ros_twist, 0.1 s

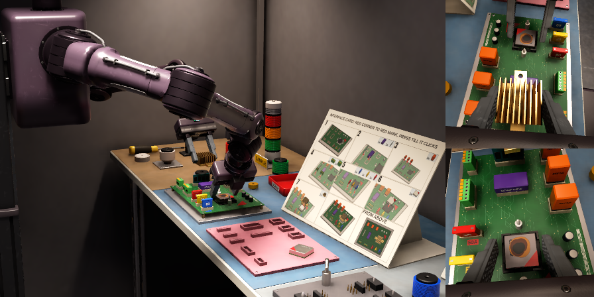R 477 -115 49, -1 63 -78, 100 1 -1, 54. L 473 29 109, 5 -64 -77, -100 -8 0, 50. Base. Camera -170 -1740 643, 35 90 -26, 93 -37 0

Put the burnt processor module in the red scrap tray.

right_twist: {linear: {x: -0.008, y: 0.001, z: -0.008}, angular: {x: 0.00, y: 0.00, z: 0.00}}
right_gripper: {position: 0.054}
left_twist: {linear: {x: 0.000, y: 0.000, z: 0.000}, angular: {x: 0.00, y: 0.00, z: 0.00}}
left_gripper: {position: 0.035}
cmd_vel: {linear: {x: 0.000, y: 0.000}, angular: {z: 0.00}}
